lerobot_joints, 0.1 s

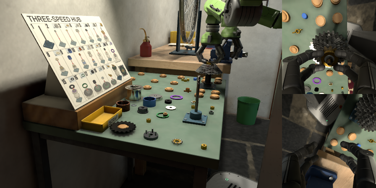R joints -9 -57 46 120 125 141 84, 241 -173 936, 0 0 -100, 65 76 0, 56, tips 19 -36 147, 18 36 147, -18 36 146, -18 -36 146. L joints -48 -55 76 80 135 126 -164, 257 1 916, 0 0 -100, -98 -22 0, 22, tips 19 19 130, 18 -19 131, -18 -16 130, -18 18 130. Torso joints 798. Base. Camera -244 1046 1111, 64 -71 -30, -74 -67 1
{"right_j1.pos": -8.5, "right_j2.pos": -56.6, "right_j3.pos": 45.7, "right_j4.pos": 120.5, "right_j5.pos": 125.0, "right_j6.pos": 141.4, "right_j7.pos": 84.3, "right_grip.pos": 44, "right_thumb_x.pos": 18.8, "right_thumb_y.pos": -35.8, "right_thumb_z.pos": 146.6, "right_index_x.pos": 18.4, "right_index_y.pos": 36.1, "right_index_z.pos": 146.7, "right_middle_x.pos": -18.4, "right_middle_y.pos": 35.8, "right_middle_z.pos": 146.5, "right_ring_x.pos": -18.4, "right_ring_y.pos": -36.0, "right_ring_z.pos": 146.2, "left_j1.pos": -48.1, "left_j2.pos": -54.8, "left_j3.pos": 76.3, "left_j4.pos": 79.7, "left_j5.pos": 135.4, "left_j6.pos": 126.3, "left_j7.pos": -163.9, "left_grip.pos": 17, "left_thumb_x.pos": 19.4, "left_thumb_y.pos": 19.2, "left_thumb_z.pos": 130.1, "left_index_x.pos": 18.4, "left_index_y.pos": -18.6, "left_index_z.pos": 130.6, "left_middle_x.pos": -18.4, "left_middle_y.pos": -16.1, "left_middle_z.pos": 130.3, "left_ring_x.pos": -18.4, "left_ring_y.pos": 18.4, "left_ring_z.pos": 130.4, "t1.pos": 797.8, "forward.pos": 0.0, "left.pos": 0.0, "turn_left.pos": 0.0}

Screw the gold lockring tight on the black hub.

{"right_j1.pos": -8.4, "right_j2.pos": -56.7, "right_j3.pos": 45.7, "right_j4.pos": 120.5, "right_j5.pos": 125.0, "right_j6.pos": 141.4, "right_j7.pos": 84.2, "right_grip.pos": 44, "right_thumb_x.pos": 18.8, "right_thumb_y.pos": -35.6, "right_thumb_z.pos": 146.6, "right_index_x.pos": 18.4, "right_index_y.pos": 35.8, "right_index_z.pos": 146.7, "right_middle_x.pos": -18.4, "right_middle_y.pos": 35.8, "right_middle_z.pos": 146.5, "right_ring_x.pos": -18.4, "right_ring_y.pos": -36.6, "right_ring_z.pos": 146.2, "left_j1.pos": -48.3, "left_j2.pos": -54.8, "left_j3.pos": 76.4, "left_j4.pos": 79.4, "left_j5.pos": 135.5, "left_j6.pos": 126.1, "left_j7.pos": -165.1, "left_grip.pos": 5, "left_thumb_x.pos": 18.9, "left_thumb_y.pos": 13.5, "left_thumb_z.pos": 126.9, "left_index_x.pos": 18.4, "left_index_y.pos": -5.6, "left_index_z.pos": 123.7, "left_middle_x.pos": -18.4, "left_middle_y.pos": -5.6, "left_middle_z.pos": 124.5, "left_ring_x.pos": -18.4, "left_ring_y.pos": 6.7, "left_ring_z.pos": 124.5, "t1.pos": 797.7, "forward.pos": 0.0, "left.pos": 0.0, "turn_left.pos": 0.0}
